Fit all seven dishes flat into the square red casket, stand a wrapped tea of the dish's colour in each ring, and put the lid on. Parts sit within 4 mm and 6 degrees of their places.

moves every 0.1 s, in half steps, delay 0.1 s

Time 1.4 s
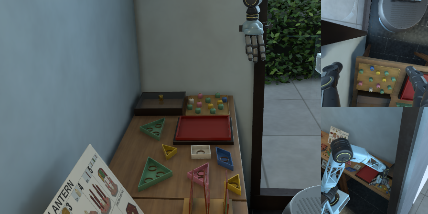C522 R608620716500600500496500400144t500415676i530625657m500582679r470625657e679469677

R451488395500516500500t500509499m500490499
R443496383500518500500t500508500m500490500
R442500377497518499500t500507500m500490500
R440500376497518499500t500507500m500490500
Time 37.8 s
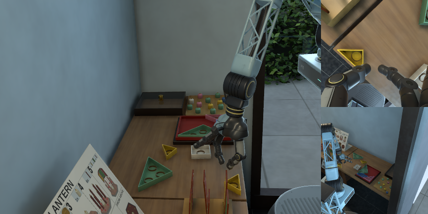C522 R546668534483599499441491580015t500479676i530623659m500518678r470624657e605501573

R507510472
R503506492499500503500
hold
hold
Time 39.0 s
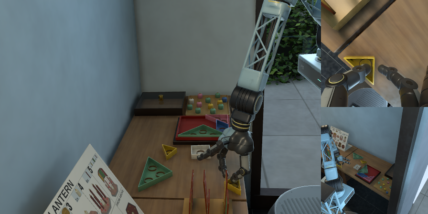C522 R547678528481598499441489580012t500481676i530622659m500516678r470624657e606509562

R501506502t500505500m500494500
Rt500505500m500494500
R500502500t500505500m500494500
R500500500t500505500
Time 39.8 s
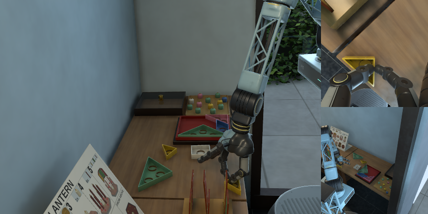C522 R547679528481598499441489580000t500488675i530619662m500508678r470620661e606510561

Rt500519491i500492506m500470483r500492506
Ri500494504r500492506
R500496500i500498501r500492505
R500486500r500492505
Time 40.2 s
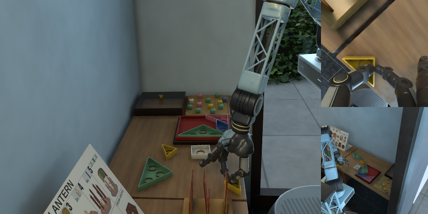C522 R547679528481598499441489580000t500488675i530606672m500508678r470610668e606510561

R501470502i500503498r500492505
R501446506r500492505
R500430513i500504497r500491504
R498438538
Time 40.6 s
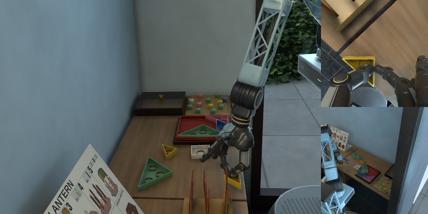C522 R547671529481598499441489580000t500488675i530605672m500508678r470601673e608506564

R497460565r500495502
R494482591
R495494608
R495500617
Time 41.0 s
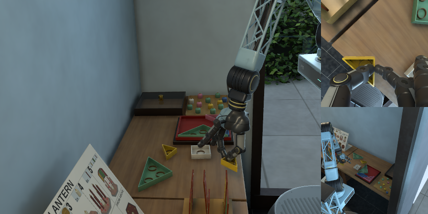C522 R546664543480598499441489580000t500488675i530602674m500508678r470595676e610497574

R496500619e473480574
R495498617
R496498619
R495498617
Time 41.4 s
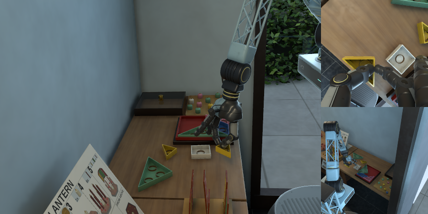C522 R545664567480598499441489580000t500488675i530602674m500508678r470595676e605493588

R498500618501502497500
R496500619
R495500617
R495500617
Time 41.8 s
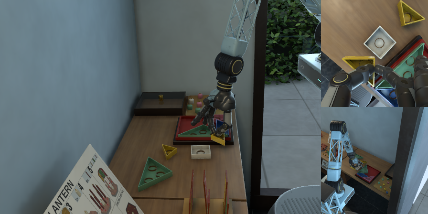C522 R544664592481598499442490581000t500488675i530602674m500508678r470595676e600490604

R495500617
R497500616
R497498612
R496498610
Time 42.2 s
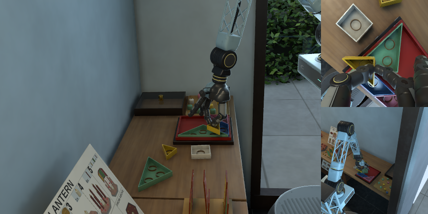C522 R543664615481598499442490580000t500488675i530602674m500508678r470595676e597489622

R495500608501502502500
R497504592
R498506567
R499510536500500500500
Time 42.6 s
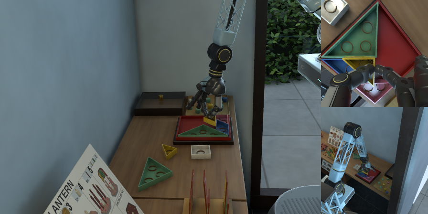C522 R542664636481598499442489581000t500488675i530602674m500508678r470595676e597489638

R499512516
R500510504
hold
hold
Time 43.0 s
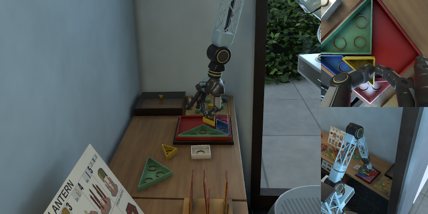C522 R542667639481598499442489581000t500488675i530602674m500508678r470595676e595490643

hold
R499500498
R501504497499500498500
R503506496
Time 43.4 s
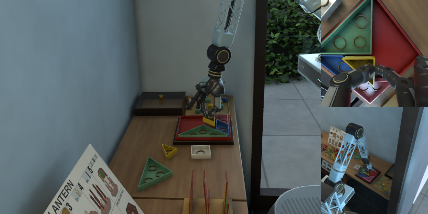C522 R542667639481598499442489581000t500488675i530602674m500508678r470595676e595491643

R503506496499500498500
R500506496
R501510497
R500512500
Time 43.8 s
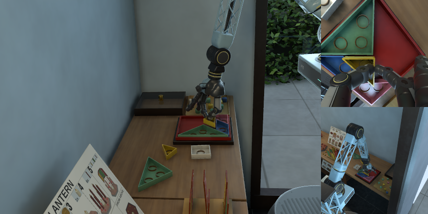C522 R542668638482598499442490581000t500488675i530602674m500508678r470595676e594491643

R502510499
R503506496
R504506494
R503508496
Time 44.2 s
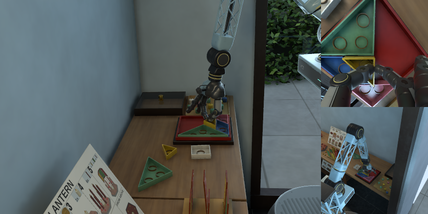C522 R542670638482598499442490581000t500488675i530602674m500508678r470595676e592493642

R500510500
R500512500
R500512500
R500512500
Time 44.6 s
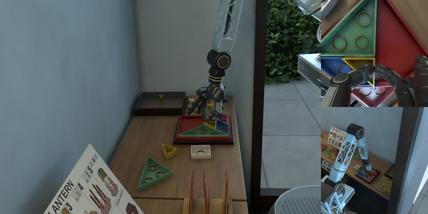C522 R542672637482598499442490581000t500488675i530602674m500508678r470595676e591494641

R500508500
R500506500
hold
hold
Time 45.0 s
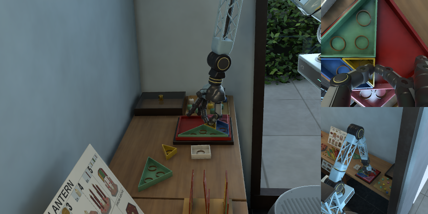C522 R542674637482598499442490581000t500488675i530602674m500508678r470595676e589496640

hold
Rt500511495i500504498m500482491
R500498500t500501500i500501500m500498500
Rt500499500m500501500
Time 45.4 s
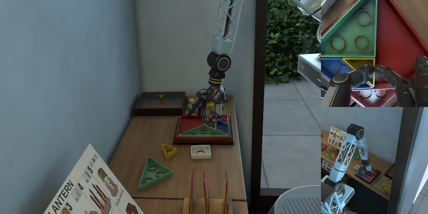C522 R542674637482598499442490581000t500488675i530604673m500509678r470595676e589496640

hold
R500498500t500499499m500500499
R500496500m500500499
R501486502t500495500i500506497m500505500r500505497
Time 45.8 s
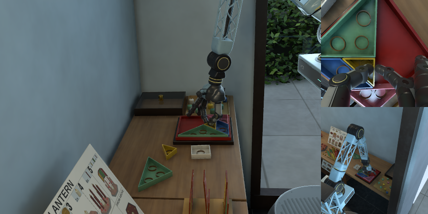C522 R542674637482598499442490581001t500486675i530601675m500511678r470595676e589496640

R500474500500498500500t500491500i500508495m500510499r500517491
R496462491502494499500t500493501i500512492m500508500r500520488
R488458479502488499500t500497500i500516488m500504500r500516490e528476507
R469470453504476498500r500512491e512490497
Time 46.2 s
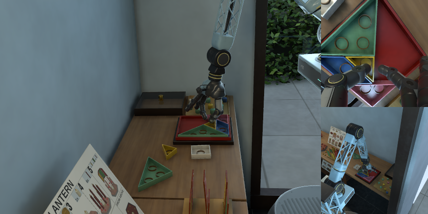C522 R542668636482598499440490579016t500479676i530611668m500519678r470612667e593492641

R453488432506462499500i500511491r500509494e490508483
R437500408507448501500r500507495e475520470
R431502395508442503500r500504497e470526468
R428502394508440503500i500501499e467530471
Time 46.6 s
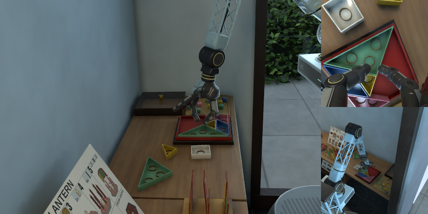C522 R532665621482598498419486558016t500479675i530624658m500519678r470624658e592492638

R428500394509438505500e467532476
R428500393507438506500e467534480
R429500392506440508500i500502498e464538484
R428500393504440509500e462544489
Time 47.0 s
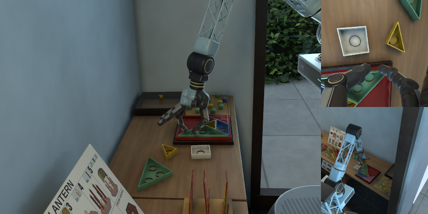C522 R517665599481598496403482517016t500479675i530623659m500519678r470624657e585499633

R428500394504440509500e460548494
R428502394504440509500
R428504394502440510500
R433514399500442509500
